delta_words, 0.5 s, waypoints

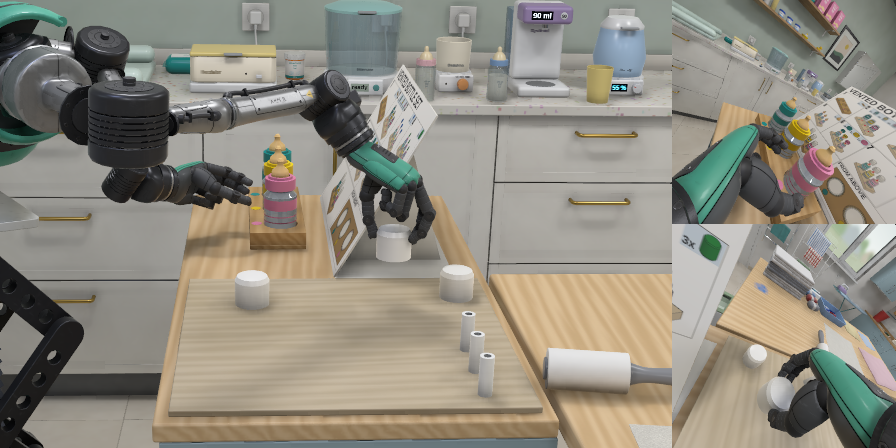R 96 519 1527, 1 100 0, 97 -1 -24, 44, tips 15 17 124, 24 76 126, 7 76 125, -10 41 56, -22 41 51. L -144 553 1814, 93 36 9, 9 0 -100, 66, tips 15 -6 124, 24 -87 126, 7 -88 125, -10 -40 66, -22 -39 59. Base. Camera 642, 1 32 95, 100 -2 0

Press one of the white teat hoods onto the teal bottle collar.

R left 78 up 31 away 93 ccw 10 close 15t501512498i499494499m500495499r500501499l501500500 L right 0t500500500i500500500m500500500r500500500l500500499 B500500500
